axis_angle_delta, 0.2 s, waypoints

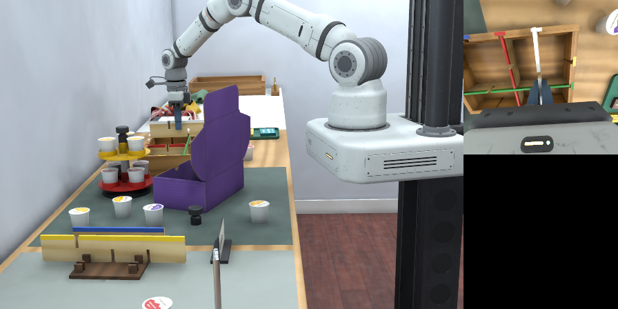R 471 -557 110, -1 0 -100, -17 -98 0, 4. Base. Camera 619 1427 509, -16 -96 -25, -98 17 -3

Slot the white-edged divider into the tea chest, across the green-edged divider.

position: 0.0 0.0 -0.9; gripper: 0.0
base: 0.0 0.0 0.0
